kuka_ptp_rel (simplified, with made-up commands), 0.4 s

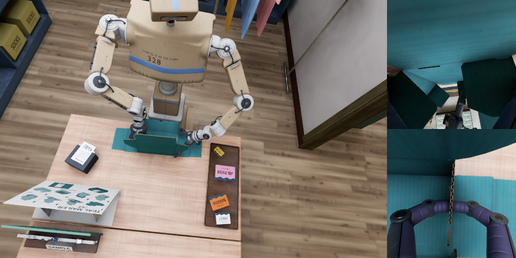R joints 79 6 -123 92 -52 -37 -99, 414 -109 38, 43 2 -90, 5 -100 0, 0, tips 0 -8 130, 0 6 130. L joints 44 37 -83 80 -31 10 -64, 364 106 14, 9 -74 -67, 100 4 9, 126, tips 0 100 129, 0 -97 132. Torso joints 640. Base. Camera 878 110 1303, -43 7 -90, -11 99 13

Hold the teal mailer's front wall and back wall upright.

R: PTP_REL {A1 0.00, A2 -0.01, A3 0.00, A4 0.03, A5 -0.04, A6 -0.03, A7 0.05}
R: GRIP(0.2)
L: PTP_REL {A1 1.34, A2 -0.53, A3 0.08, A4 -2.05, A5 -2.30, A6 2.39, A7 1.42}
L: SET_thumb({thumb_x 0.0, thumb_y -1.5, thumb_z -0.7})
L: SET_index({index_x 0.0, index_y 10.0, index_z 6.5})
